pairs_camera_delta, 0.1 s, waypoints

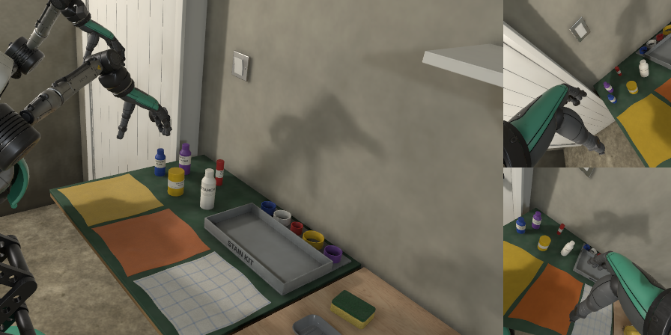R -288 -94 1294, -11 89 44, 82 -17 55, 96, tips 15 -12 123, 21 106 124, 4 106 125, -13 107 122, -28 104 102. L -457 -321 1516, -11 89 44, -82 17 -55, 96, tips 15 12 123, 21 -106 124, 4 -106 125, -13 -107 122, -28 -104 102. Base. Camera 850, 11 -89 -44

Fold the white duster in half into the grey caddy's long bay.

R: position x=+1 y=+0 z=-1 rotation rx=+0.3 ry=+0.0 rz=+0.0 | L: position x=+1 y=+0 z=-1 rotation rx=+0.4 ry=-0.1 rz=+0.0 | base forward=+1 left=-45 turn_left=+0.7
